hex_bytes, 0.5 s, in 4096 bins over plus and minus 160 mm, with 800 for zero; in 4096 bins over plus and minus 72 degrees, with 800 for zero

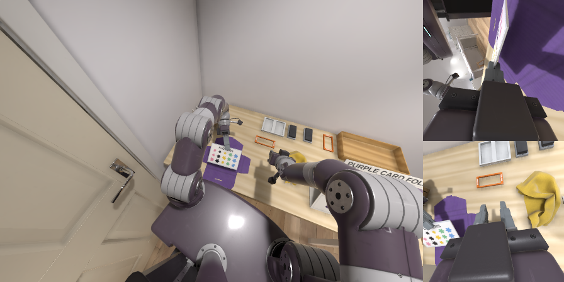R 315 639 328, 17 71 68, 95 6 -30, 30. L 88 700 400, 12 51 -85, 17 83 53, 2. Base. Camera 1573, 0 84 54, 100 0 0

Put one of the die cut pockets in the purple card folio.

800800800800800800AF67EE8FD83F7FD7E37EAFF8800800800
